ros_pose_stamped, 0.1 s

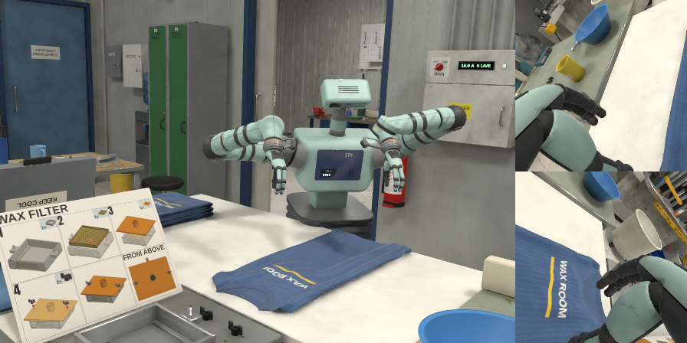R 547 -321 1042, 1 -8 -100, 100 9 0, 60, tips 13 3 104, 18 75 105, 3 76 105. L 518 59 1044, 1 0 -100, -100 -8 -1, 59, tips 12 -4 105, 18 -75 106, 3 -76 105. Base. Camera 2034 -567 1386, -97 12 -19, 12 99 3
right_pose: {position: {x: 0.5469, y: -0.3210, z: 1.0424}, orientation: {x: 0.676, y: 0.736, z: -0.026, w: 0.031}}
right_gripper: {position: 0.0597}
right_thumb: {thumb_x: 0.0126, thumb_y: 0.0032, thumb_z: 0.1044}
right_index: {index_x: 0.0179, index_y: 0.0754, index_z: 0.1053}
right_middle: {middle_x: 0.0032, middle_y: 0.0756, middle_z: 0.1051}
left_pose: {position: {x: 0.5181, y: 0.0589, z: 1.0436}, orientation: {x: -0.736, y: 0.677, z: -0.002, w: 0.002}}
left_gripper: {position: 0.0592}
left_thumb: {thumb_x: 0.0123, thumb_y: -0.0037, thumb_z: 0.1047}
left_index: {index_x: 0.0180, index_y: -0.0755, index_z: 0.1058}
left_middle: {middle_x: 0.0031, middle_y: -0.0756, middle_z: 0.1053}
base: {forward: 0.0000, left: 0.0000, turn_left: 0.000}

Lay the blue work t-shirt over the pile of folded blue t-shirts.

right_pose: {position: {x: 0.5479, y: -0.3179, z: 1.0428}, orientation: {x: 0.675, y: 0.736, z: -0.028, w: 0.031}}
right_gripper: {position: 0.0601}
right_thumb: {thumb_x: 0.0127, thumb_y: 0.0037, thumb_z: 0.1043}
right_index: {index_x: 0.0179, index_y: 0.0756, index_z: 0.1053}
right_middle: {middle_x: 0.0039, middle_y: 0.0758, middle_z: 0.1051}
left_pose: {position: {x: 0.5191, y: 0.0621, z: 1.0428}, orientation: {x: -0.736, y: 0.677, z: -0.003, w: 0.000}}
left_gripper: {position: 0.0594}
left_thumb: {thumb_x: 0.0123, thumb_y: -0.0034, thumb_z: 0.1047}
left_index: {index_x: 0.0180, index_y: -0.0757, index_z: 0.1057}
left_middle: {middle_x: 0.0031, middle_y: -0.0758, middle_z: 0.1053}
base: {forward: 0.0067, left: 0.0212, turn_left: -0.059}
